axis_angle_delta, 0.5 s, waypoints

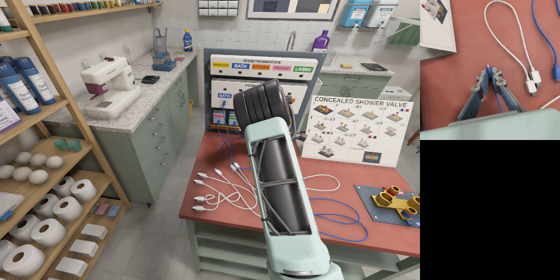R 606 -114 24, 3 -42 -91, -100 -7 0, 13. Base. Camera 3 149 636, 76 13 -64, 17 -99 0

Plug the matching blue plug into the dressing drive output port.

position: 1.3 6.9 16.8; rotation: 0.14 0.15 0.98 22.4; gripper: 0.7
base: 0.0 0.0 0.0
